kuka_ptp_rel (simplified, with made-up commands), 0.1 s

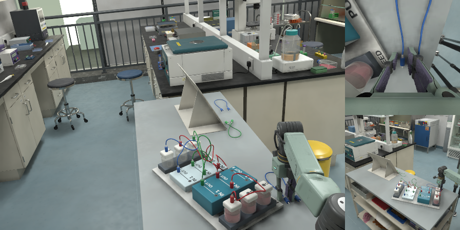R joints -33 96 78 136 77 93 -16, 492 -192 18, 0 0 -100, -100 -4 0, 24. Torso joints 619. Base. Camera 938 646 750, -9 -91 -41, -99 13 -8

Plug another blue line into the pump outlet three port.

PTP_REL {A1 0.04, A2 -0.04, A3 0.08, A4 0.01, A5 0.06, A6 -0.03, A7 -0.02}
GRIP(8.9)
